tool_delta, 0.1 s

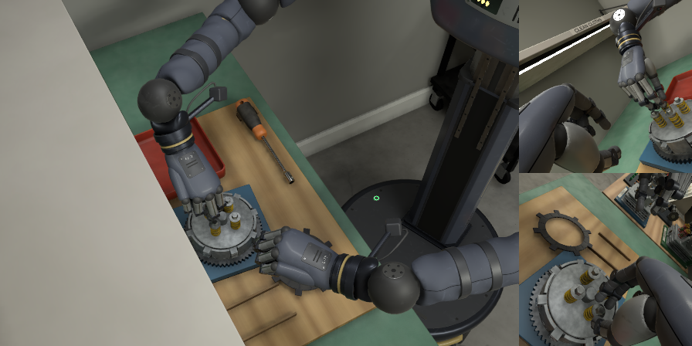R -97 1004 627, 0 100 1, 54 1 -84, 16, tips 15 31 124, 23 63 125, 6 61 125, -10 40 66, -22 39 60. L 13 936 486, -56 79 26, 71 62 -33, 13, tips 15 -27 124, 15 -66 125, 7 -43 74, -10 -40 66, -21 -39 60. Base. Camera 1117, 0 82 57, 100 0 0

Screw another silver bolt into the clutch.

R500501500499499443494t500505500i500495500m501495500r500500500l500500500 L500501500500500500501t500500500i500500500m500500500r500500500l500500500 B500500500
